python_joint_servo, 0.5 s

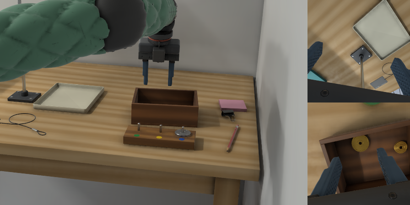R joints 103 6 -107 66 -71 71 -5, 933 165 98, 8 15 -99, 87 -49 0, 57. L joints 125 62 -111 97 107 -98 34, 756 466 288, 0 0 -100, 0 -100 0, 110. Torso joints 519. Camera 279 -1059 536, 44 83 -34, 89 -45 3
right.servo_j([1.792, 0.108, -1.867, 1.149, -1.244, 1.239, -0.081])
right.gripper.move(0.057)
left.servo_j([2.182, 1.077, -1.934, 1.692, 1.862, -1.713, 0.585])
left.gripper.move(0.110)
torso.move(0.519)

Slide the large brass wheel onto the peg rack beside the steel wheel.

right.servo_j([1.788, 0.093, -1.869, 1.128, -1.247, 1.237, -0.078])
